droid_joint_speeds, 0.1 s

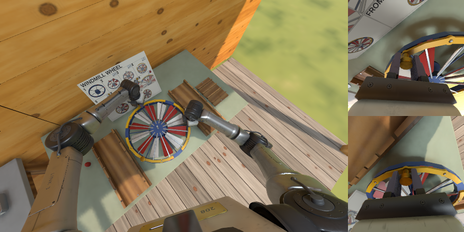R joints 22 29 -44 109 -143 103 144, 415 -164 109, 0 0 -100, -100 9 0, 27. L joints 65 16 -87 59 71 -75 -158, 612 110 108, -1 0 -100, -39 -92 0, 26. Torso joints 483. Base. Head -15 69. Camera 214 -14 800, 35 -9 -93, -26 -97 0

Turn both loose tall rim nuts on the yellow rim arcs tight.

[0.00, 0.00, 0.00, 0.00, 0.01, -0.01, -0.01, 0.61, 0.00, 0.02, 0.00, 0.02, -0.01, 0.02, -0.01, 0.56, 0.000, 0.000, 0.000, 0.00, 0.00, 0.00]
